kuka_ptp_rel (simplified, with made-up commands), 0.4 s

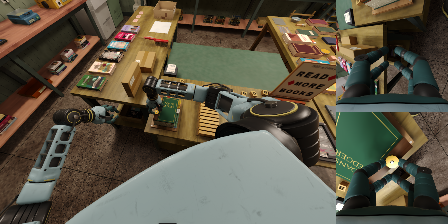R joints 42 30 -61 86 50 -87 -45, 477 -153 116, 0 0 -100, -2 100 0, 20, tips 18 -17 131, 19 19 131, -19 5 127, -19 -5 127. L joints 27 29 -37 95 -123 67 169, 525 74 189, 27 -54 -80, -63 53 -57, 11, tips 19 13 131, 19 -14 131, -19 -14 131, -19 14 131. Torso joints 917. Base. Head -30 60. Camera 112 -35 740, 43 -25 -87, -50 -87 0

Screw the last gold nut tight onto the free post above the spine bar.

R: PTP_REL {A1 -6.67, A2 -0.06, A3 8.01, A4 3.11, A5 -4.91, A6 -3.02, A7 46.97}
R: GRIP(4.7)
L: PTP_REL {A1 0.06, A2 -0.10, A3 -0.03, A4 -0.30, A5 0.04, A6 -0.08, A7 -0.16}
L: GRIP(11.3)
